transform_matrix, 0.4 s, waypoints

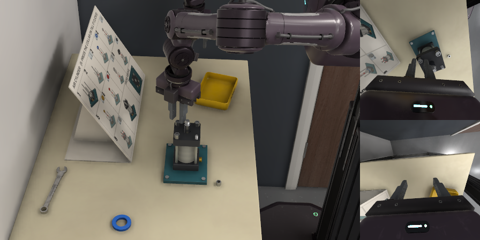R 436 -327 946, 0 0 -100, -100 0 0, 69. L 466 132 1007, 0 0 -100, -87 49 0, 20. Base. Camera 425 1305 1995, 2 -76 -65, -100 -4 2
right matrix: 0.004 -1.000 0.002 0.436 -1.000 -0.004 0.002 -0.327 -0.002 -0.002 -1.000 0.946; gripper: 0.069
left matrix: -0.492 -0.871 -0.004 0.466 -0.871 0.492 0.003 0.132 -0.001 0.005 -1.000 1.007; gripper: 0.020
base: 0.000 0.000 0.000

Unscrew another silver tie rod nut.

right matrix: 0.003 -1.000 0.003 0.435 -1.000 -0.003 0.002 -0.327 -0.002 -0.003 -1.000 0.947
left matrix: -0.495 -0.869 -0.001 0.466 -0.869 0.495 0.001 0.132 0.000 0.002 -1.000 0.993; gripper: 0.000
